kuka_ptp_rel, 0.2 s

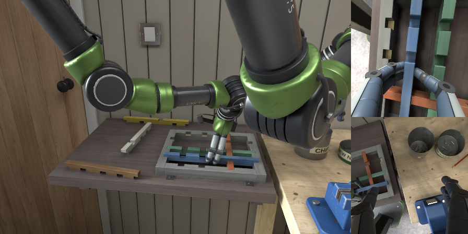R joints 6 29 82 47 -112 71, 664 -186 212, 29 14 -95, 41 -91 -1, 126, tips 0 -75 146, 12 74 147, -12 74 147. L joints -28 23 64 148 84 60, 539 41 31, -28 10 -96, 80 57 -17, 13, tips 0 15 144, 12 -16 146, -12 -16 145. Torso joints 762. Base. Camera -79 -365 464, 69 63 -37, 67 -74 -1

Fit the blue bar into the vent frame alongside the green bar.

R: PTP_REL {A1 -0.02, A2 0.03, A3 -0.06, A4 -0.02, A5 0.03, A6 -0.01}
L: PTP_REL {A1 -0.71, A2 -0.65, A3 0.59, A4 -1.70, A5 -0.46, A6 1.29}
L: GRIP(0.0)
